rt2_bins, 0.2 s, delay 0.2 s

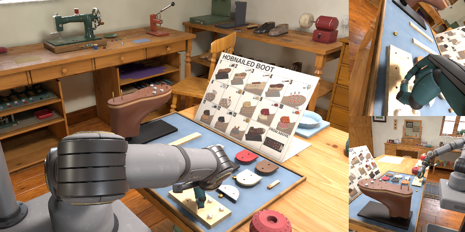R 336 -81 39, 1 -1 -100, 58 82 0, 3, tips 14 28 90, 15 48 92, 5 37 54. Base. Camera -140 -553 609, 58 69 -43, 76 -64 -1

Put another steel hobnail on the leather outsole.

0 140 161 143 128 129 129 254 128 128 128 129 127 127 128 128 128 128 128 128
